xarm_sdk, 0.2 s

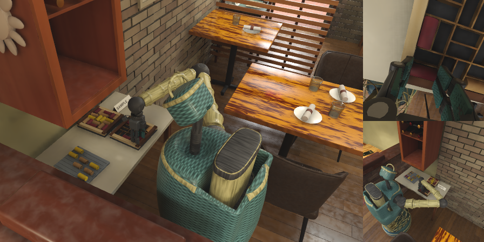R 498 -154 52, 0 0 -100, 10 -100 0, 48. Base. Camera -338 755 1202, 40 -66 -64, -83 -55 5
arm.set_servo_cartesian([497.7, -153.9, 51.6, -180.0, -0.1, 5.6])
arm.set_gripper_position(365)
base.move(0.0, 0.0, 0.0)

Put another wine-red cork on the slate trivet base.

arm.set_servo_cartesian([497.2, -153.7, 50.1, -180.0, -0.3, 5.7])
arm.set_gripper_position(442)
base.move(0.1, 0.0, 0.0)
